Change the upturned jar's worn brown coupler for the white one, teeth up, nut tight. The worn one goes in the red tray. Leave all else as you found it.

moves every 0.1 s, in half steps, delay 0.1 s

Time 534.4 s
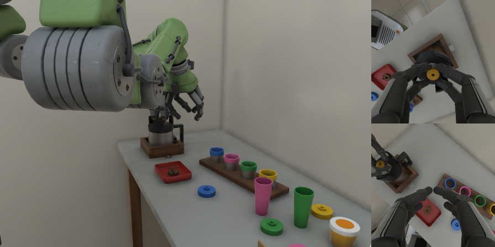C516 R500560477520590538591496459001t518492647i518509646m482531647r482469647e474522380 L474573517500600500497500600013t518514647i518486647m482485646r482514647e426521457

L500498496500384500500
L500498498500384500500
L500498498500384500500e502488502
L500498498500384500500
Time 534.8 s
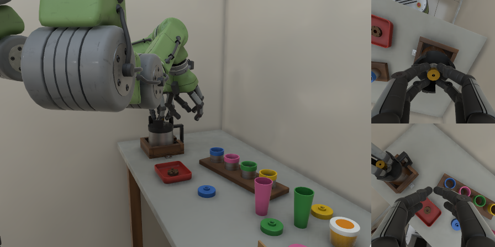C516 R500560477520590538591496459001t518492647i518509646m482531647r482469647e474522380 L475573517500600500422500563013t518514647i518486647m482486646r482514647e426518457

L500498498500384500500
L500498498500384500500
L498498498500384500500
L498498496500384500500
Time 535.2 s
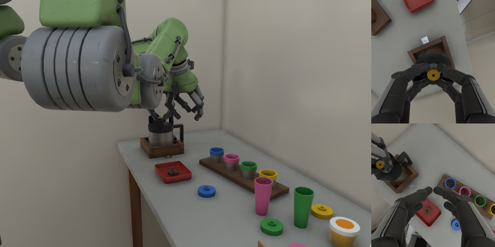C516 R500560477520590538591496459001t518492647i518509646m482531647r482469647e474522380 L475573517500600500402500482013t518514647i518486647m482486646r482514647e426514457

L498498496500386500500
L500498498500386500500
L500498498500384500500
L500496498502384500500
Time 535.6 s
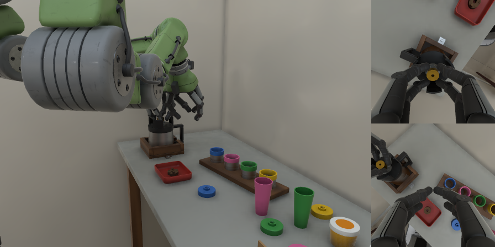C516 R500560477520590538591496459001t518492647i518509646m482531647r482469647e474522380 L474573517499600500449499414013t518514647i518486647m482486646r482514647e426509457

L500498498502384500500
L498498496500384500500
L498498496500384500500
L500498498500384500500
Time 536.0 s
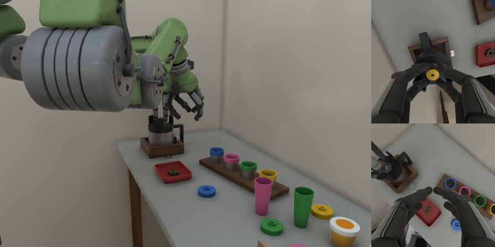C516 R500560477520590538591496459001t518492647i518509646m482531647r482469647e474522380 L474573517499600500532500405013t518514647i518486647m482486646r482514647e426505457

L500498498500384500500
L500498498500384500500
L500498498500384500500
L500498498502392500500
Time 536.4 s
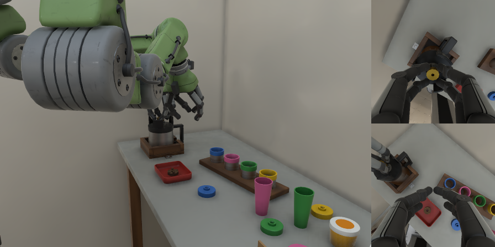C516 R500560477520590538591496459001t518492647i518509646m482531647r482469647e474522380 L475573517500600499593500462013t518514647i518486647m482486646r482514647e426504457

L498498498502432500500
L498498496500474500500
hold
hold
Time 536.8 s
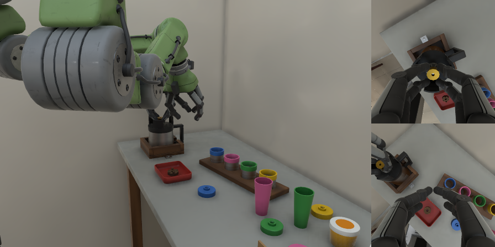C516 R500560477520590538591496459001t518492647i518509646m482531647r482469647e474522380 L474573517500600500600500492013t518514647i518486647m482486646r482514647e426504457

hold
hold
L500500498
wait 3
L498500498500502500500t500495500i500505500m500504500r500495500
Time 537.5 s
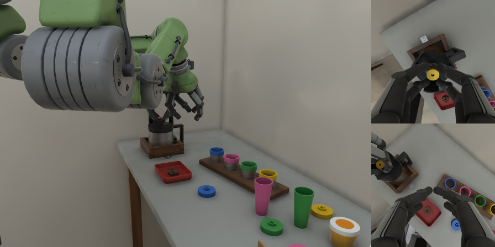C516 R500560477520590538591496459001t518492647i518509646m482531647r482469647e474522380 L475573517500600500600500492013t518514647i518486647m482486646r482514647e426504457

hold
L500498498500504500500t500495500i500505500m500504500r500495500
L500498496502508500500t500495500i500505500m500505500r500495500
L500498496502516500500t500495500i500505500r500495500
